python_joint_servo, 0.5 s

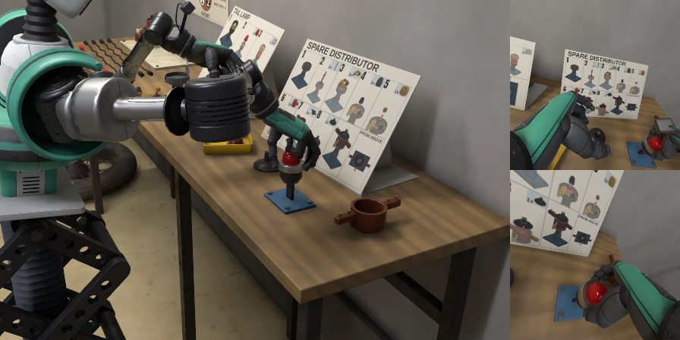R joints 116 56 -110 120 59 -83 96, 507 -214 96, 0 0 -100, 88 -48 0, 51, tips 14 14 124, 24 80 125, 6 80 125, -10 43 56, -22 41 51. L joints 51 32 -35 133 34 -87 96, 484 17 219, 24 -71 -66, -95 -32 0, 49, tips 15 -3 125, 15 -90 126, 6 -43 74, -10 -41 66, -22 -39 60. Torso joints 234. Base. Camera -123 -1239 646, 42 80 -43, 89 -46 1
right.servo_j([2.018, 0.980, -1.920, 2.098, 1.024, -1.450, 1.676])
right.gripper.move(0.051)
right.move_thumb(0.014, 0.014, 0.124)
right.move_index(0.024, 0.080, 0.125)
right.move_middle(0.006, 0.080, 0.125)
right.move_ring(-0.010, 0.043, 0.056)
right.move_little(-0.022, 0.041, 0.051)
left.servo_j([0.897, 0.567, -0.606, 2.320, 0.590, -1.512, 1.675])
left.gripper.move(0.049)
left.move_thumb(0.015, -0.003, 0.125)
left.move_index(0.015, -0.090, 0.126)
left.move_middle(0.006, -0.043, 0.074)
left.move_ring(-0.010, -0.041, 0.066)
left.move_little(-0.022, -0.039, 0.060)
torso.move(0.234)
base.move(0.000, 0.000, 0.000)

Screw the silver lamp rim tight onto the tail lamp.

right.servo_j([2.008, 0.816, -1.926, 1.976, 1.125, -1.675, 2.032])
right.gripper.move(0.036)
right.move_thumb(0.021, 0.054, 0.112)
right.move_index(0.021, 0.060, 0.122)
right.move_middle(0.005, 0.060, 0.120)
right.move_ring(-0.010, 0.042, 0.056)
right.move_little(-0.021, 0.041, 0.051)
left.servo_j([0.889, 0.568, -0.610, 2.317, 0.586, -1.504, 1.675])
left.move_ring(-0.010, -0.040, 0.065)
left.move_little(-0.021, -0.039, 0.060)
torso.move(0.236)
